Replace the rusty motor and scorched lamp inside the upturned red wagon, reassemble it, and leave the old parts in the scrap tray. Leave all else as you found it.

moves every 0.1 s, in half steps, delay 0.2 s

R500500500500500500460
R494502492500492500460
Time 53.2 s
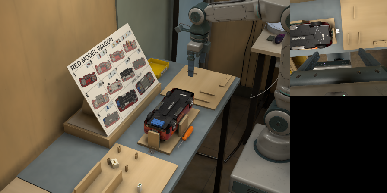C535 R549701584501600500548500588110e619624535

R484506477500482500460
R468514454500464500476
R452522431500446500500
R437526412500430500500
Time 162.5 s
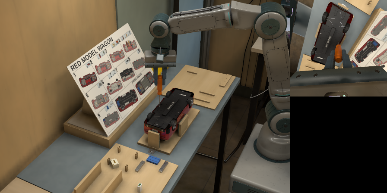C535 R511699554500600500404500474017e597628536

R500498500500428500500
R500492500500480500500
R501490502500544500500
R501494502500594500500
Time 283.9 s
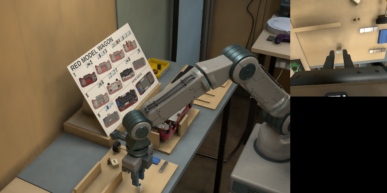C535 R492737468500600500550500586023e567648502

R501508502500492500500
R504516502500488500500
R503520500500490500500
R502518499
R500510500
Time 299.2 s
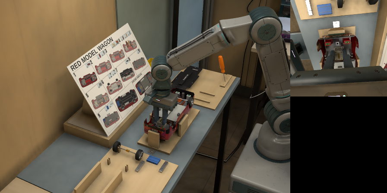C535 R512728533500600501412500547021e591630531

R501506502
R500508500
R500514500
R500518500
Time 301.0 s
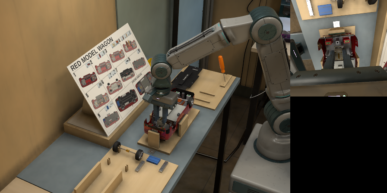C535 R512726533501600500412500548021e591629531

R499506498
R499506498
R500506500
R500504500498500501500
hold
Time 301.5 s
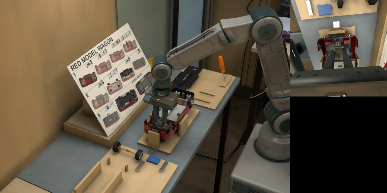C535 R511727533500600501412500547021e591630531

hold
hold
R501502502
R501506502500500497500
R501508502
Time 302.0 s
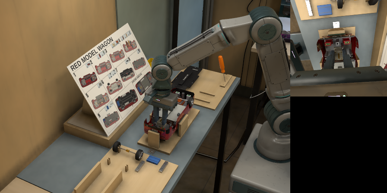C535 R511728533499600500412499547021e591630531

R500508500
R500510500
R500514500
R500500500500500500500
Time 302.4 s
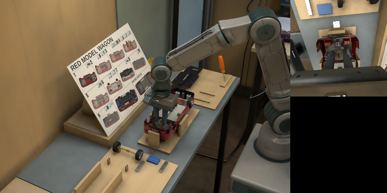C535 R512729533500600500412500547021e590630531

hold
hold
hold
hold
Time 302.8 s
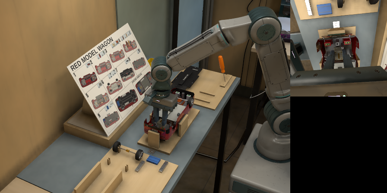C535 R512729533500600500412500547021e590630531

hold
R500496500
R501490502
R501488502500502500500
R500488500
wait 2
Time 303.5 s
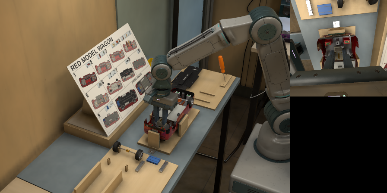C535 R512727533500600500412500548021e591629531

hold
R500502500
R500506500500498500500
R500508500
R500506500
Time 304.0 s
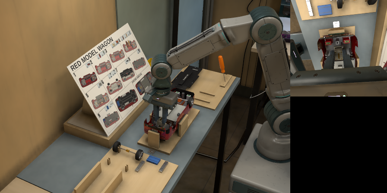C535 R512727533500600500412500548021e591630531

hold
hold
R500502500
R500504500
R501506502
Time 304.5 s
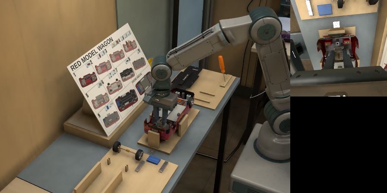C535 R512728533500600500412500547021e591630531

R501506502
R500508500
R500510500
R499514498
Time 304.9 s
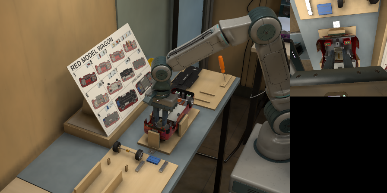C535 R512729533500600500412500547021e590630531

R499512498
R499508498
hold
hold
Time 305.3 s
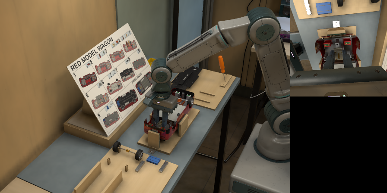C535 R512731533500600501412500547021e589630531

R500500500500500500500
hold
hold
hold
R500500500500500500510
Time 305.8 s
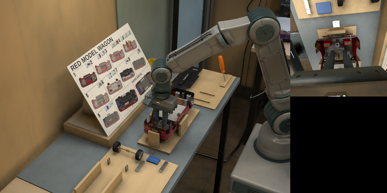C535 R512731533500600501412500547021e590630531

R500500500500500500508
hold
R500492500497500500500
R499482498
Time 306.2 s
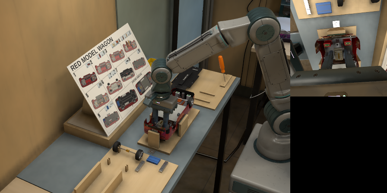C535 R512731533500600501412500547029e590630531

R499466498500502500500
R499454498500504500489
R487458490500522500500
R470472478500546500500
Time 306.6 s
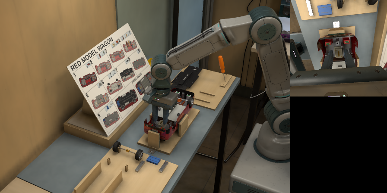C535 R511724532500600500413500549018e592629531

R453486464500570500500
R442494454498586501500
R437502451498594501500
R435508452497596500500
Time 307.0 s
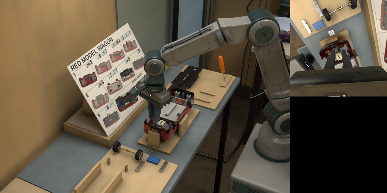C535 R503720526500600500444500583018e586632528

R437522451497598500500
R438540452498596501500
R442558457500586500500e441544453
R450566463500572500500
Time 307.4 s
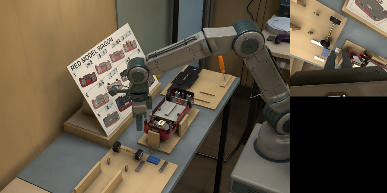C535 R489725516500600499511501599018e573639521

R467560475498548501500
R486544489500524503500
R499522498
R500508500
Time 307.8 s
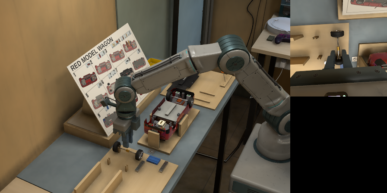C535 R482737510500600499547500588018e564646514

hold
hold
R500508500
R501518502
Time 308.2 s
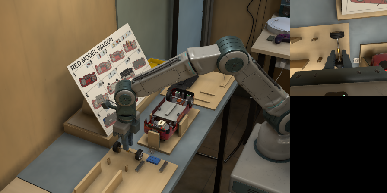C535 R482738510500600500547500588018e564647514

R500524503
R500522500
hold
R500504500
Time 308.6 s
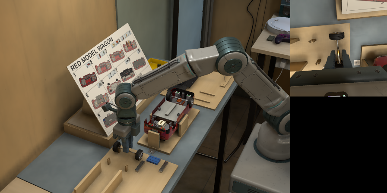C535 R482742510500600500547500588018e563648514

hold
R500500500500500500482
hold
hold
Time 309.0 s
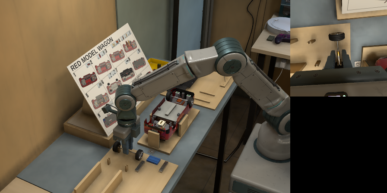C535 R482743510500600499547501588008e562648514

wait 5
R501488502
R501474502
R501458502
R507446505
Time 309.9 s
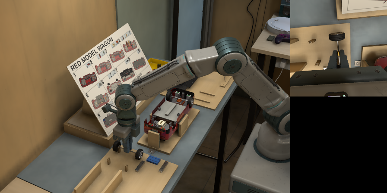C535 R482740510500600500547501588008e563647514

R524432517
R540424530
R550422539
R554426544
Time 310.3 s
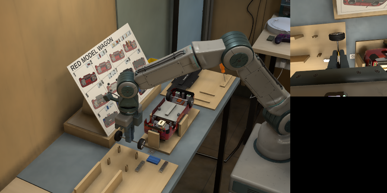C535 R486727513499600500547501588008e571641517

R558446546
R562468548
R568488553500502497500
R573498559
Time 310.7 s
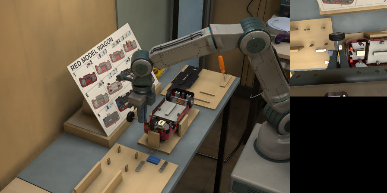C535 R498715523499600500547501588008e584633522

R563512552
R546524538502500499500
R525530521
R512528508
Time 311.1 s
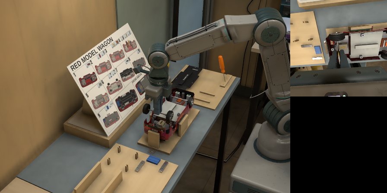C535 R510716533500600500548500588008e593629526

R504518502
hold
hold
R500500500
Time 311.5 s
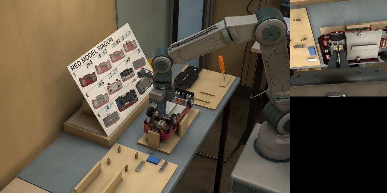C535 R513721534501600500548499588008e594629527

hold
R500504500
R500510500
R500512500
R500512500498500501500
R500510500
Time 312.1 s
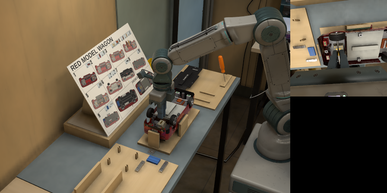C535 R513723534501600500548499588008e593629527

R499510498
R499512498
R500512500
R501512502
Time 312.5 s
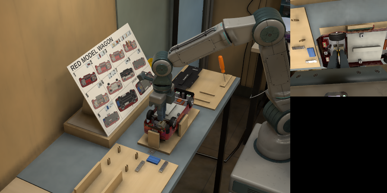C535 R512725534500600500548500588008e592629527

R500510500
R500510500
R500510500
R500508500
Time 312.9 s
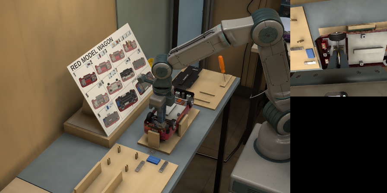C535 R512728534500600500548500588008e591630527

R500500500
hold
hold
hold
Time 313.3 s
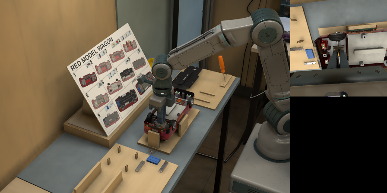C535 R512728534500600500548500588008e591630527

hold
hold
R500500500500500500511
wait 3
R500494500
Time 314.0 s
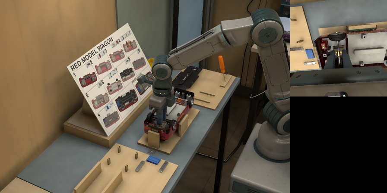C535 R512728534500600500548500588019e591630527

R500482500
R501468502500498500500
R503458507500496500500
R506460521500492500513
